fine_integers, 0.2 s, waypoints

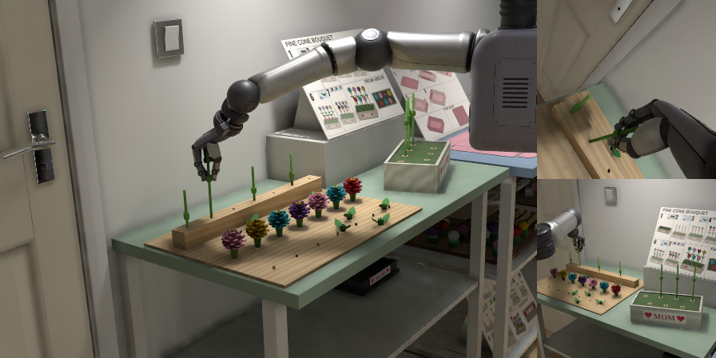R 680 26 907, -1 0 -100, 99 -14 -1, 6, tips 13 27 104, 20 46 106, 6 44 105, -8 34 52. Base. Camera -15 1337 1311, 37 -89 -27, -93 -38 -5
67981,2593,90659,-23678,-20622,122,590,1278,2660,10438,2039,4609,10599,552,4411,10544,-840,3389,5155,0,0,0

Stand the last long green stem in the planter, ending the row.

67962,2612,90740,-23595,-20734,110,0,1359,3212,10300,1912,4173,10410,472,4199,10443,-840,3490,4924,-5,21,9
